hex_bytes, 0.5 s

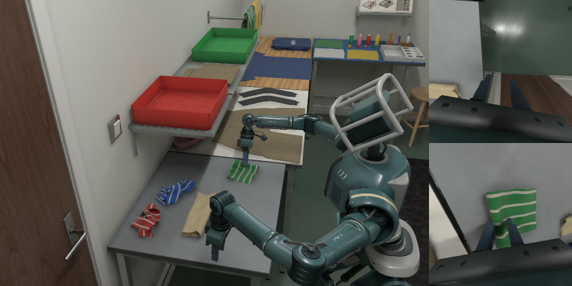R 123 1063 1608, -9 93 -37, -22 -38 -90, 28. L -13 954 923, -8 100 3, -40 0 -92, 40. Base. Camera 1095, -1 51 86, 100 3 0

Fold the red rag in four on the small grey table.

8017EA7E1800800800B51800800800800800800A38800800800
